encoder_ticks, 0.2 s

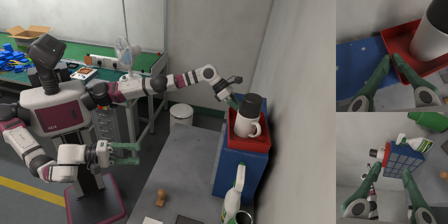R joints 69 -11 62 -123 55 52, 550 215 1187, 36 93 -10, -3 -9 -100, 52. L joints 75 79 17 -135 67 -11, 522 693 1190, 68 39 -62, 62 -76 20, 2. Torso joints 709. Camera 1044 89 1743, -71 35 -61, 44 90 0
2836,1928,2756,644,2674,2638,52,2900,2952,2241,515,2810,1918,2,709

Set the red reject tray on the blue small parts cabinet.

2836,1927,2755,644,2674,2638,52,2910,2952,2224,515,2799,1908,1,709
